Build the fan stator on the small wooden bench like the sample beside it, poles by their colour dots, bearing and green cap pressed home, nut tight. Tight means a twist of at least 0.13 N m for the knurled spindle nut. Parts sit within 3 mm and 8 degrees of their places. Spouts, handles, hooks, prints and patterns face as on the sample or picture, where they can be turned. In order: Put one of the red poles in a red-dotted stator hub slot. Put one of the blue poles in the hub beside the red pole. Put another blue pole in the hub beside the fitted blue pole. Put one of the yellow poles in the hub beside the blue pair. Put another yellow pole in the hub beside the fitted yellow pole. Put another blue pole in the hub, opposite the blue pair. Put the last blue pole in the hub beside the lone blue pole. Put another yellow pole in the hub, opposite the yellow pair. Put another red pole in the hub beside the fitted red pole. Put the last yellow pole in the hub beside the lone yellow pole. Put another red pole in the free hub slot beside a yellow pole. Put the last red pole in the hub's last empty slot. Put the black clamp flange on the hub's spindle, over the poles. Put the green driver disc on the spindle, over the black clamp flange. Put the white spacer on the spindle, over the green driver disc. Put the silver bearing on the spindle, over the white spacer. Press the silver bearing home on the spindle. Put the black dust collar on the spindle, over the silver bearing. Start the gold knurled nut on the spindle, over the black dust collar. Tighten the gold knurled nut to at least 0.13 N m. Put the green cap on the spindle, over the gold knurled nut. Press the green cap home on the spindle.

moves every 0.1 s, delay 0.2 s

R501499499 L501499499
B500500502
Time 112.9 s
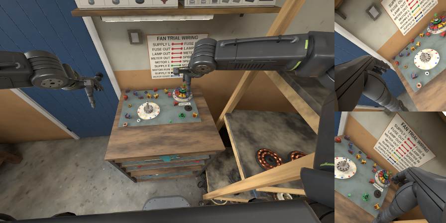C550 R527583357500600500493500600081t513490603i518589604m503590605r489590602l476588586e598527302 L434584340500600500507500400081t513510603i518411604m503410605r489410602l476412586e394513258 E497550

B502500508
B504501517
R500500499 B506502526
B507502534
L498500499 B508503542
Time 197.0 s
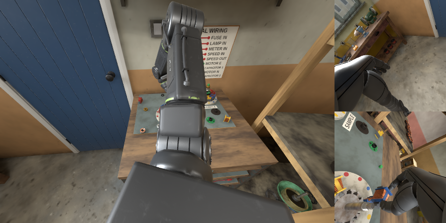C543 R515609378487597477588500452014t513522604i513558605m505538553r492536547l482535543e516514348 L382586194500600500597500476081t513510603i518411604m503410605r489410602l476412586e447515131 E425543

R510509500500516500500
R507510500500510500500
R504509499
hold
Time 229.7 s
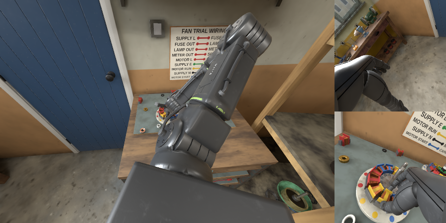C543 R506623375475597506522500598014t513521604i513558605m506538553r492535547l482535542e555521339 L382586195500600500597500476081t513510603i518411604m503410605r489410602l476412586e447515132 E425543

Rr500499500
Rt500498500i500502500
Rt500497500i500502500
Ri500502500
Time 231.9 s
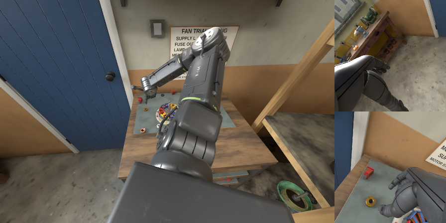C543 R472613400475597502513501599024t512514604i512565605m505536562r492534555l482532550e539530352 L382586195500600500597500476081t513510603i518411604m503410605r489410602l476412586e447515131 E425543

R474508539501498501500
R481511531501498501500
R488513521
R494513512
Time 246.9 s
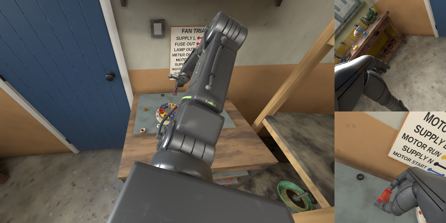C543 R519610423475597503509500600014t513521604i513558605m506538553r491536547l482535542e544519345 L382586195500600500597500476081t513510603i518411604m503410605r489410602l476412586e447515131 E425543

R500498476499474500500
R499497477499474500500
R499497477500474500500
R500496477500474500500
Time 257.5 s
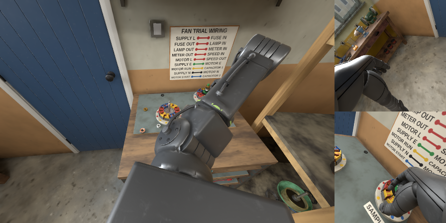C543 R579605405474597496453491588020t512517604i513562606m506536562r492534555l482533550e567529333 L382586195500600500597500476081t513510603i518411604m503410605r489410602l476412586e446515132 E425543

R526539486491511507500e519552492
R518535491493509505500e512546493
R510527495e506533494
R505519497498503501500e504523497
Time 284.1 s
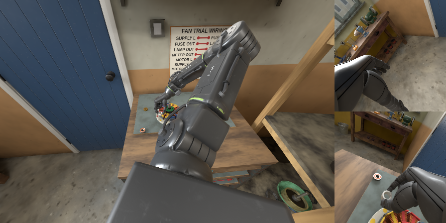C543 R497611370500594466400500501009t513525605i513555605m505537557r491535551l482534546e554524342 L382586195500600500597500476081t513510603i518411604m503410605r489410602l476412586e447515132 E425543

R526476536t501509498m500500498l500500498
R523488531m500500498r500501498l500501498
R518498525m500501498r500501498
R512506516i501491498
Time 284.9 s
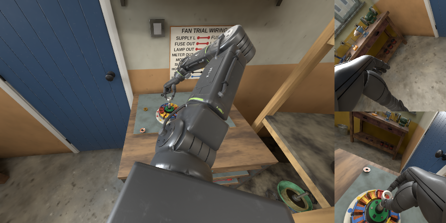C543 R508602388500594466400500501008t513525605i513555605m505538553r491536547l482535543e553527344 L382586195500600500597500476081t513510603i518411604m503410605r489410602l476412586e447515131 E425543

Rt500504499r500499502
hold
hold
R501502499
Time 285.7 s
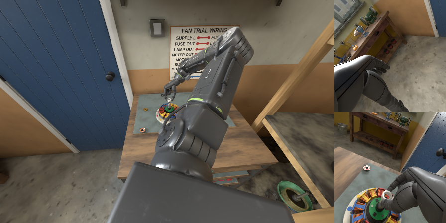C543 R509604388500594466400500501008t513525605i513555605m505537556r492535550l482534545e552528345 L382586195500600500597500476081t513510603i518411604m503410605r489410602l476412586e447515132 E425543

R501512499
R501512499
R501513499
R501515499
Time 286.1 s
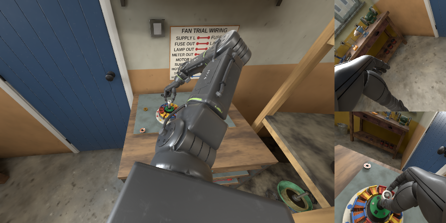C543 R509608388500594466400500501008t513525605i513555605m505537556r492535550l482534545e552530346 L382586195500600500597500476081t513510603i518411604m503410605r489410602l476412586e447515132 E425543

R501517499
R501516498
R501512499t500503499i500497499m500500501l500500501
R501507499t500501500i500499500m500500501l500500501
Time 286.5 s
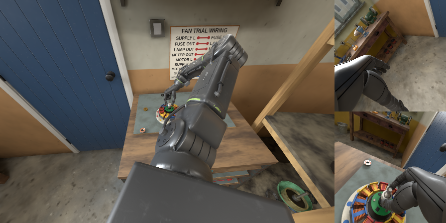C543 R509613388500594466400500501008t513525605i513555605m505537556r492535550l482534545e551532347 L382586195500600500597500476081t513510603i518411604m503410605r489410602l476412586e447515132 E425543

R501504499t500499500i500501500m500500499l500500499
Rt500499500i500501500m500500499l500500499
Rt500498500i500502500
Rt500497500i500503500
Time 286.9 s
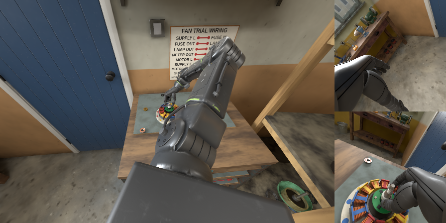C543 R509616388500594466400500501010t513524605i513556605m505537556r492535550l482534545e551534348 L382586195500600500597500476081t513510603i518411604m503410605r489410602l476412586e447515132 E425543

Rt500495500i500504500m500500501r500500501l500500501
Rm500500504r500499502
Rt500497500m500500505r500499504l500500501
R500495499m500500504r500499503l500500501
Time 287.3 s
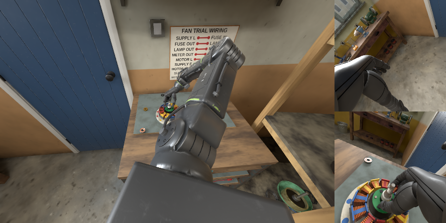C543 R509616388500594466400500501016t513520605i513560605m505537557r492535551l482534545e551534348 L382586195500600500597500476081t513510603i518411604m503410605r489410602l476412586e447515132 E425543

R500489499l500500501
R498479499m500500502r500500502l500500501
R495468497501500500500m500500501l500500501
R488463493t500495500i500505500l500500501
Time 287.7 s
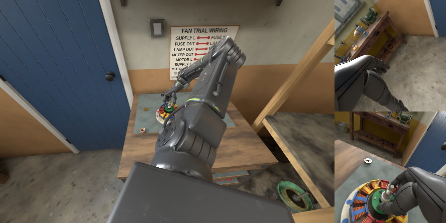C543 R509614388500594466400500501018t513518605i513561605m505536561r492534554l481534547e551534348 L382586195500600500597500476081t513510603i518411604m503410605r489410602l476412586e447515132 E425543

R480464487502500500500t500493500i500506500l501500501e506478487
R470474479502500500500l501499503
R461487470502500500500
R455501463502500500500l500500501
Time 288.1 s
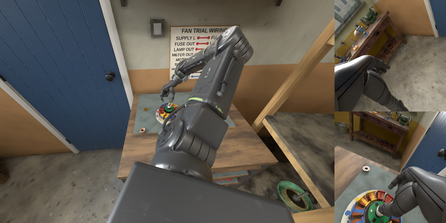C543 R504604386500595467400500501025t512513605i513566605m505536562r492534556l482533548e552527345 L382586195500600500597500476081t513510603i518411604m503410605r489410602l476412586e447515132 E425543

R451514459502500501500
R451523458503500501500
R453531458503500501500
R457535460503500501500
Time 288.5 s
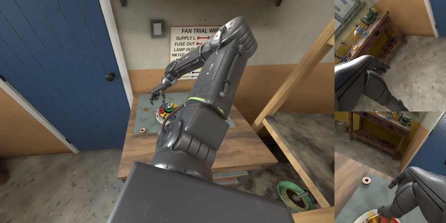C543 R490604375501595470400501501028t512511605i513567605m505536562r492534556l482533550e551522343 L382586195500600500597500476081t513510603i518411604m503410605r489410602l476412586e447515132 E425543

R461537463
R468535470502500501500
R477533477
R485527484502501500500
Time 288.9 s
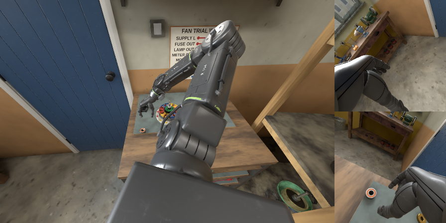C543 R476616363500596473400501500028t513511605i513567605m505536562r492534556l482533550e547525346 L382586195500600500597500476081t513510603i518411604m503410605r489410602l476412586e447515132 E425543

R493521491
R497513495
R500507498
hold
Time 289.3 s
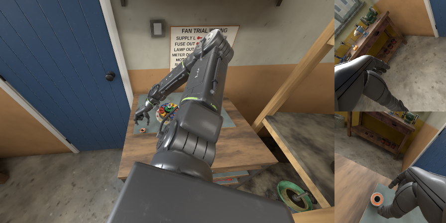C543 R471625358500597474400501501028t513511605i513567605m505536562r492534556l482533550e542530351 L382586195500600500597500476081t513510603i518411604m503410605r489410602l476412586e447515131 E425543

hold
hold
R500507496
R500514493
R500519492
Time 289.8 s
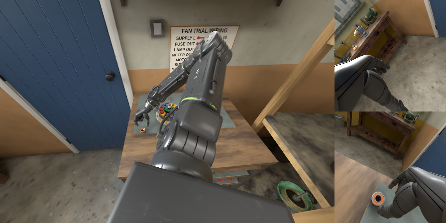C543 R471626358500597474400500501028t513511605i513567605m505536562r492534556l482533550e542531351 L382586195500600500597500476081t513510603i518411604m503410605r489410602l476412586e447515132 E425543

R500518492
R500513494
R501509495t500503500i500497500
R501505497t500509500i500492500
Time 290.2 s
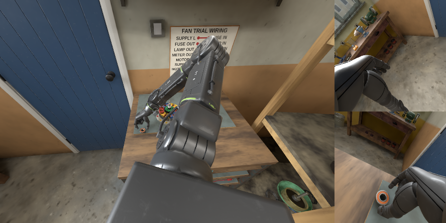C543 R471631356500597474400500501028t513511605i513567605m505536562r492534556l482533550e541535353 L382586195500600500597500476081t513510603i518411604m503410605r489410602l476412586e447515132 E425543

R501503498t500502500i500498500
Rt500507499i500494499m500500499r500500499l500500499
Rt500503500i500496500m500500501r500500499l500500501
Rt500504500i500496500m500500501r500501500
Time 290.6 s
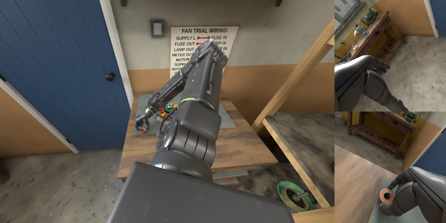C543 R471634355500597474400500501020t513516605i513562605m505536562r492534556l482533550e541536353 L382586195500600500597500476081t513510603i518411604m503410605r489410602l476412586e447515132 E425543

Rt500502500i500498500r500500501l500500501
Rt501506499i501494499m500500498r500500499l501500498
Rt501508498i501492498m500500497r500500497
R501496499t501510498i501490498
R501489500m500500497r500500498l500500498
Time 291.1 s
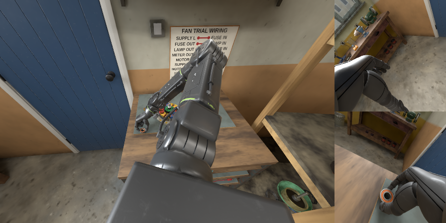C543 R471634355500597474400500501017t513519605i513560605m505536561r492534555l482533549e540537353 L382586195500600500597500476081t513510603i518411604m503410605r489410602l476412586e447515132 E425543

R502478501r500500498
R505467503t500509498m500500497r500500498l500500498
R511457507r500500498l501500498e515472484
R518449514e520469479
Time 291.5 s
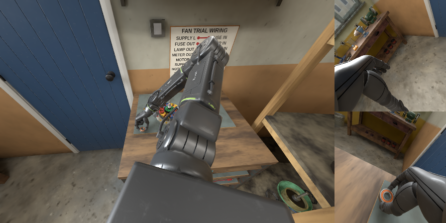C543 R471630355500597474400500501016t513519604i513559605m505536558r492534552l482533547e541534352 L382586195500600500597500476081t513510603i518411604m503410605r489410602l476412586e447515131 E425543

R526446521m500500497r500500498l500500498e523470476
R534448528e522473475
R541453533
R545460536t501509498m500501499r500501498l500501499
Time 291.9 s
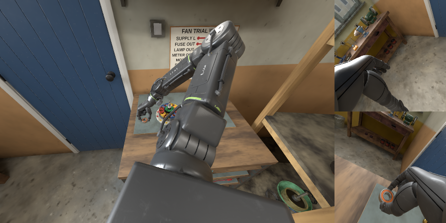C543 R476615360500597475400500501016t512519604i513559605m505536555r492534550l482533545e547525347 L382586195500600500597500476081t513510603i518411604m503410605r489410602l476412586e447515132 E425543

R549467539
R551474541
R550482541500499500500
R547490538
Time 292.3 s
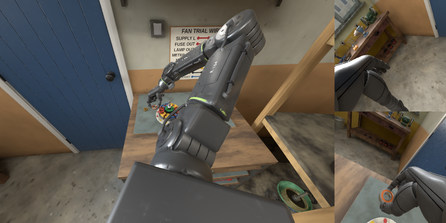C543 R490602372500597474400500501017t512519604i513559605m505537553r492535548l482534543e553519340 L382586195500600500597500476081t513510603i518411604m503410605r489410602l476412586e447515132 E425543

R540498532m500501499r499501499l500501499
R532507525
R521511517
R512513509
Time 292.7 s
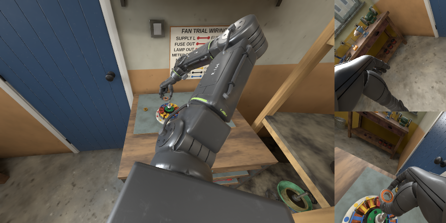C543 R505598384499597474400500501017t512519604i513559605m505538553r492535547l482535543e555521339 L382586195500600500597500476081t513510603i518411604m503410605r489410602l476412586e447515132 E425543

R505510503
hold
R501502499
hold
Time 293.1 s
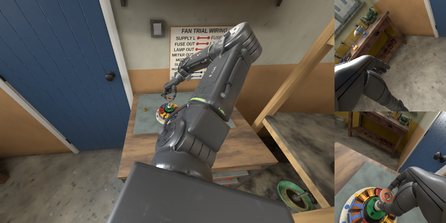C543 R509602388500597474400500501017t512519604i513559605m505538552r491535547l482535542e555525342 L382586195500600500597500476081t513510603i518411604m503410605r489410602l476412586e447515131 E425543

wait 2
R501502499t502511498i501488497r500501500
R501505498t502512498
R501508498
R501510498
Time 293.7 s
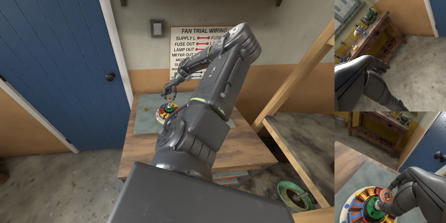C543 R509603388500597474400500501017t512519604i513559605m505538552r491536547l482535542e555525342 L382586195500600500597500476081t513510603i518411604m503410605r489410602l476412586e447515132 E425543

R501511499
R501512499
R501513499
R501513499
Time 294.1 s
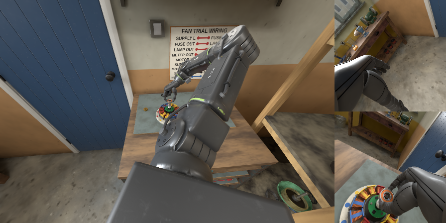C543 R509606388500597474400500500017t513519605i512559605m505538552r491536547l482535542e555527343 L382586195500600500597500476081t513510603i518411604m503410605r489410602l476412586e447515132 E425543

R501512499
R500510499t500509498i501491498
R501507499t500503500i501497500
R501504499t500499500i500501500
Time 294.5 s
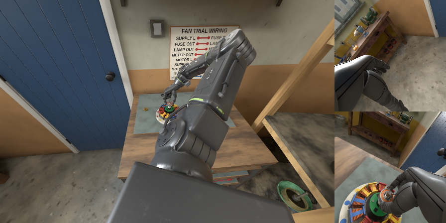C543 R509611388500597474400500501017t513519605i512559605m505538552r491536547l482535542e554529344 L382586195500600500597500476081t513510603i518411604m503410605r489410602l476412586e447515132 E425543

Rt500499500i500501500
R501499499t500498500i500501500
R501495499t500498500i500502500
R501492499t500496500i500504500
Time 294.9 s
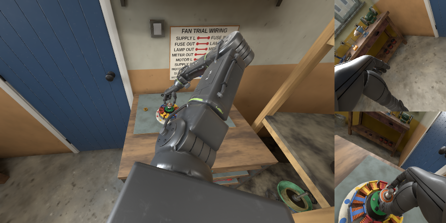C543 R509613388500597474400500501019t513518605i512561605m505538552r491536547l482535542e554530345 L382586195500600500597500476081t513510603i518411604m503410605r489410602l476412586e447515132 E425543

R501491499i500503500m500500501r500500501l500500501
R501491498t499505500i500496500m500498510r500498509l501498508
Ri500493500
R501495499t500506500
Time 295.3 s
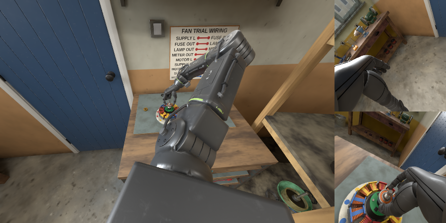C543 R509611388500597474400500501024t513514605i512564605m505538553r491536547l482535543e554529344 L382586195500600500597500476081t513510603i518411604m503410605r489410602l476412586e447515132 E425543

R501498499t500506500i500494500e503503499
Rt500503499i500497499
Rt500507498i501492498m500500499r500500499l500500499
Rt500500499i500499500m500501500r500499500l500499500
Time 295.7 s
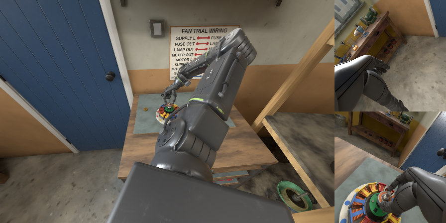C543 R509610388500597474400500501013t513521605i512557606m505536562r491534556l482533550e554529344 L382586195500600500597500476081t513510603i518411604m503410605r489410602l476412586e447515132 E425543

Rt500503500i500496500r500500499l500500499
Rt501506499i501493499m500500498r500500498l500500498
Rt501510498i502490497l501500498
Rt500498501i500504501m500500501r500500501l500500501
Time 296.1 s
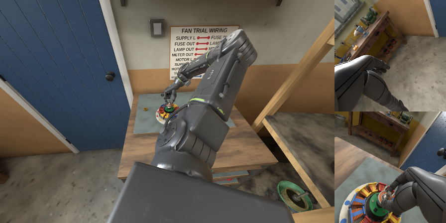C543 R509609388500597474400500501007t513525604i513553605m506537562r491534555l482533550e555529344 L382586195500600500597500476081t513510603i518411604m503410605r489410602l476412586e447515132 E425543

R501502499t499495501i499506501
R501507499t499494501
R500512499t500497500i499502500
R500514499t500500501
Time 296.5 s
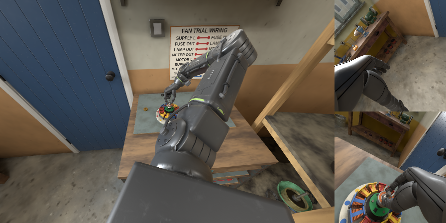C543 R509610388500597474400500501005t513527604i513553605m506537562r491534555l482533550e555529344 L382586195500600500597500476081t513510603i518411604m503410605r489410602l476412586e447515132 E425543

R501515499t500501500
R502514499t500504499i500499500
Rt501508498i501494499m500500498r500500498l501500498
Rt501513497i501490498m500500497
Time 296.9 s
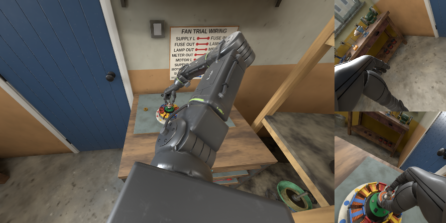C543 R508611389499597475400499501009t512524605i513553605m506537562r491534555l482533550e554530346 L382586195500600500597500476081t513510603i518411604m503410605r489410602l476412586e447515133 E425543

Rr500500497
Rm500500497l501500498
Rr500500498
hold
